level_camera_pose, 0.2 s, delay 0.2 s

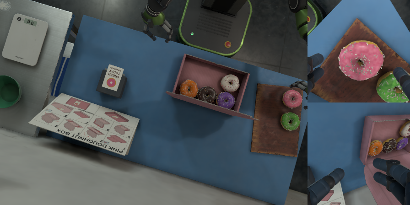R 31 1145 317, 28 83 -48, 93 -37 -10, 43, tips 0 -30 145, 12 29 147, -12 29 146. L 707 1293 75, -5 100 -2, 47 1 -88, 105, tips 0 62 146, 12 -60 147, -12 -60 147. Base. Camera 1377, 0 100 3, 100 0 0
R508786329528583452593463490043t500500500i500500500m500500500 L677823269495600498547501412105t500500500i500500500m500500500 B500500500

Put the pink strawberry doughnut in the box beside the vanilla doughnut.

R508786329527583452593464490043 L679823268495600497547500412105
